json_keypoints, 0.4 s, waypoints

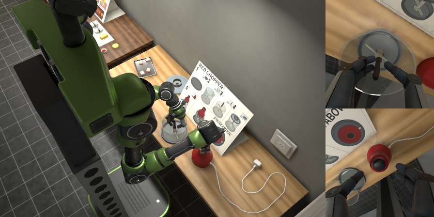R 385 -237 968, 0 0 -100, -50 -87 0, 71, tips 0 -45 146, 12 44 147, -12 44 147. L 369 -35 887, -8 3 -100, 35 -94 -5, 20, tips 0 18 145, 12 -18 147, -12 -19 146. Base. Camera -108 -711 2217, 30 49 -82, 83 -56 -4
{"right": {"points": [385.4, -236.6, 1087.6, 408.1, -197.1, 967.6, 362.3, -276.1, 967.7], "thumb": [0.0, -44.9, 145.7], "index": [11.5, 43.5, 146.6], "middle": [-11.5, 43.5, 146.6]}, "left": {"points": [378.4, -38.1, 1006.8, 376.2, -53.2, 886.1, 362.4, -16.1, 888.3], "thumb": [0.0, 18.4, 145.3], "index": [11.5, -17.9, 146.7], "middle": [-11.5, -18.9, 146.5]}, "base": [0.0, 0.0, 0.000]}

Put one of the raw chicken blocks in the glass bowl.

{"right": {"points": [385.8, -237.2, 1087.7, 408.8, -197.1, 967.8, 362.9, -276.6, 967.6], "thumb": [0.0, -45.5, 145.8], "index": [11.5, 43.9, 146.2], "middle": [-11.5, 43.9, 146.2]}, "left": {"points": [383.7, -18.5, 1067.6, 381.8, -34.6, 946.8, 367.2, 4.6, 949.1], "thumb": [0.0, 19.6, 145.5], "index": [11.5, -19.3, 146.9], "middle": [-11.5, -18.1, 146.5]}, "base": [-0.2, 0.3, 0.000]}
